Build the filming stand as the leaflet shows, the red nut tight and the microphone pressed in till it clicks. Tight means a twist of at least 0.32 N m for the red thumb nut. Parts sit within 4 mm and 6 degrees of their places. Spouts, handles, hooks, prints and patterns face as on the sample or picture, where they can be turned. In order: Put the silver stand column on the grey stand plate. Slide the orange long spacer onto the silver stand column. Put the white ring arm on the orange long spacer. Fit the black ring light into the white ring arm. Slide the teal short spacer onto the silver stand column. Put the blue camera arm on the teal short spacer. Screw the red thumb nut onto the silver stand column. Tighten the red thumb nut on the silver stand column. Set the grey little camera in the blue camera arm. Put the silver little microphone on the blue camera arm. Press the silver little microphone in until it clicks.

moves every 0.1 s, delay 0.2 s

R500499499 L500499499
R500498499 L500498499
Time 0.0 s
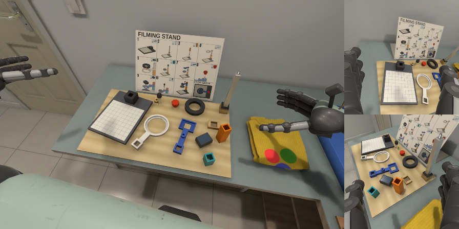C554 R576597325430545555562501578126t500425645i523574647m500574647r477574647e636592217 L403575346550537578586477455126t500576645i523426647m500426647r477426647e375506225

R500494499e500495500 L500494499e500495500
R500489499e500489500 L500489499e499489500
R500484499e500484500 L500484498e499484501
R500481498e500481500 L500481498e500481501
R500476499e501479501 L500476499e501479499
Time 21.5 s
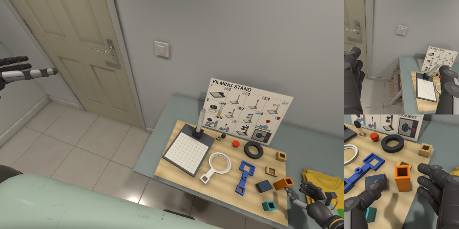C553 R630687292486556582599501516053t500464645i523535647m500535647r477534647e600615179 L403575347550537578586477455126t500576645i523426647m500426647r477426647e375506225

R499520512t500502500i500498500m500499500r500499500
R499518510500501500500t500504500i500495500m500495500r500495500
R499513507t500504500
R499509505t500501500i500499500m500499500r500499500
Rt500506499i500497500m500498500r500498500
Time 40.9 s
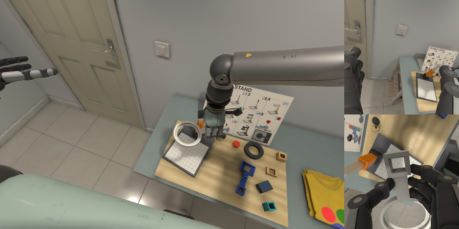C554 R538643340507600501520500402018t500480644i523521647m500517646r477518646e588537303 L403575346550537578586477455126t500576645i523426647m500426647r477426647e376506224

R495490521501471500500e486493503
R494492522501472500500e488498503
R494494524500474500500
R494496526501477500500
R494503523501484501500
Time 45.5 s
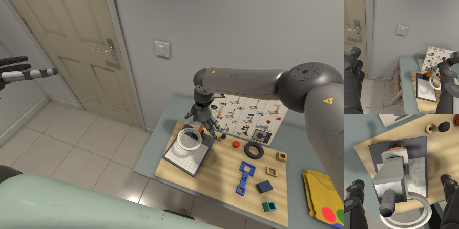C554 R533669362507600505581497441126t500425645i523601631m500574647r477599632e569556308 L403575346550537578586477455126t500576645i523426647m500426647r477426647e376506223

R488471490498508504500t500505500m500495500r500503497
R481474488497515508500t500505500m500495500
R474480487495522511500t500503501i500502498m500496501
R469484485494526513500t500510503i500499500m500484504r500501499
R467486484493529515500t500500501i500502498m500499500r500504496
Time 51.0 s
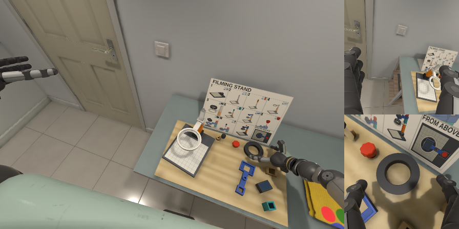C554 R617701340475571566593499537120t500430645i523602629m500567647r477598633e624608229 L403575346550537578586477455126t500576645i523426647m500426647r477426647e375506224

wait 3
R498502502r500504496
R495505504500501501500t500502500m500499500r500505495
R492509507500501502500m500500499
R491513509t500505501i500499501m500493502r500504496
R492515510501500501500t500501500i500501500m500500499r500505496
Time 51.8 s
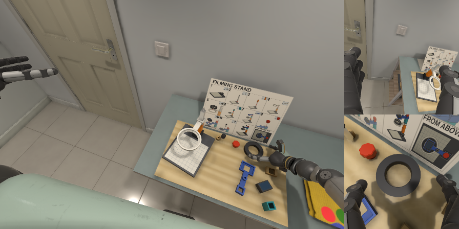C554 R615702342474571566593500536118t500431645i523602629m500567647r477597634e622610232 L403575346550537578586477455126t500576645i523426647m500426647r477426647e375506224

R495515509t500503500m500497500
R498511505500500500500t500503499m500498499
R498507503t500500499m500499500
Rt500506501i500499501m500490502r500500499
R500501499t500501500i500501499m500499500r500501499
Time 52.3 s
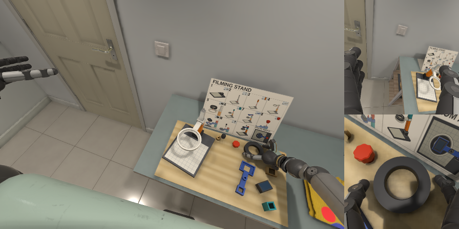C554 R612709347473570566593501536109t500435645i523602630m500563647r477601631e617614239 L403575346550537578586477455126t500576645i523426647m500426647r477426647e375506224

Rt500503501i500500499m500495501r500501499
R500499500t500508501i500498502m500489501r500500499
R500499500t500501499i500501499m500500499r500503497
Rt500503499i500503497m500499498
Rt500502500i500503497m500498500r500504496
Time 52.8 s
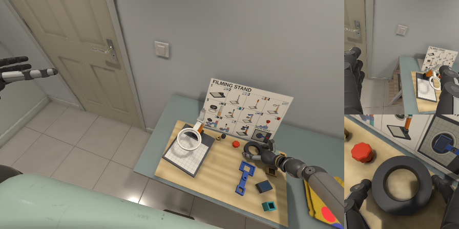C554 R612710347473570566593501536097t500440646i523599632m500554648r477598633e617614239 L403575346550537578586477455126t500576645i523426647m500426647r477426647e375506224

Rt500511501i500499500m500484500r500501499
Rt500518501i500497503m500474500r500498502
Rt500518501i500495504m500474499r500495504
Rt500519500i500495504m500473498r500495504
Ri500495504r500495504
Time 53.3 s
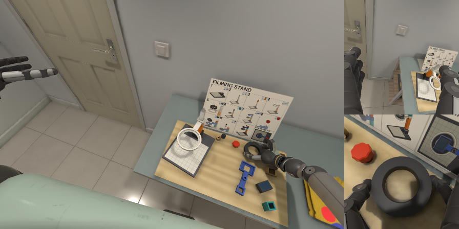C554 R612710347473570566593501536093t500442645i523596635m500553647r477596635e617614239 L403575346550537578586477455126t500576645i523426647m500426647r477426647e375506224

Ri500496503r500495503
Ri500497502r500496503
hold
Ri500498501r500495503
Ri500498501r500497502
R500497499i500497501
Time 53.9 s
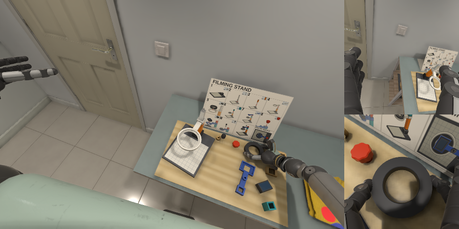C554 R612710347474570566593501536092t500443645i523589640m500553647r477591638e617614239 L403575346550537578586477455126t500576645i523426647m500426647r477426647e375506224

R500492499i500496502r500496503
R498485499i500496502
R495476499i500494503r500498501
R486469499r500501499
R475466500e511492484
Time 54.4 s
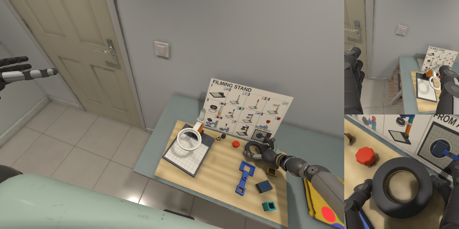C554 R611704347474570566593501536092t500443645i523583643m500554647r477587641e619612235 L403575346550537578586477455126t500576645i523426647m500426647r477426647e375506224

R466465499i500496501r500498501e510492485
R463463499500501501500
R462462499
R462463499r500497502
R461464499500500500500
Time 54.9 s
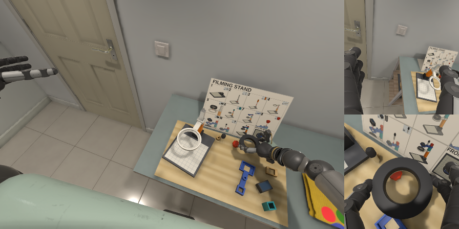C554 R594685346474570566594501535092t500444645i523577645m500554647r477586642e624609227 L403575346550537578586477455126t500576645i523426647m500426647r477426647e375506224

R460467499500501500500
R457470499r500500499e497503505
R455474498
R453476498500500501500r500500499
R452479499500501501500r500496502
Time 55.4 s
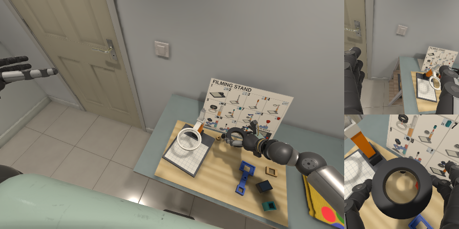C554 R571667346475570567594501534092t500443645i523577645m500553647r477583643e623610228 L403575346550537578586477455126t500576645i523426647m500426647r477426647e375506224

R451484499r500494503
R450488498e479517516
R448491498500501500500e476517517
R449494498e473517516
R449497497e471517515
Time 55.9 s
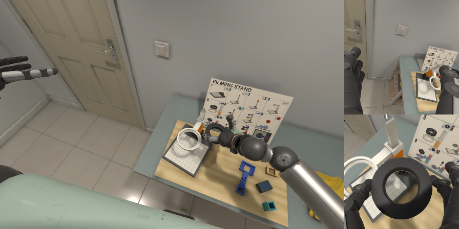C554 R544659345476570567595502532092t500443645i523577645m500553647r477578645e612619236 L403575346550537578586477455126t500576645i523426647m500426647r477426647e375506224

R454500497e474514514
R461505498e479509513
R473510498e486505510
R485513498e493502506
R495512498
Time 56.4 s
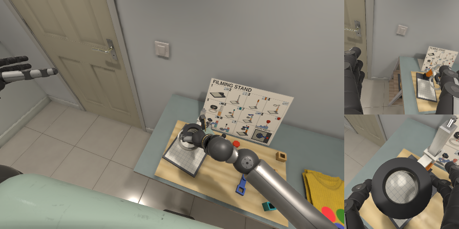C554 R521661344476570567595502532092t500443645i523577645m500553647r477578645e600625243 L403575346550537578586477455126t500576645i523426647m500426647r477426647e376506224

R499507499
R501503499
hold
hold
R501499498501501500500
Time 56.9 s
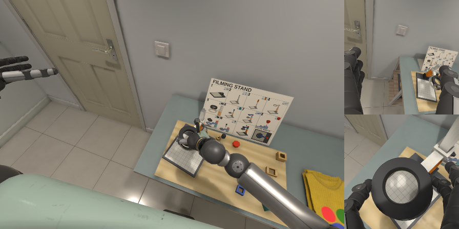C554 R519665344476570567595502532092t500443645i523577645m500553647r477578645e599626243 L403575346550537578586477455126t500576645i523426647m500426647r477426647e375506224

R501500497503501499500
R501501496504500499500
R502502496505499499500
R503505498504500499500
R502507498
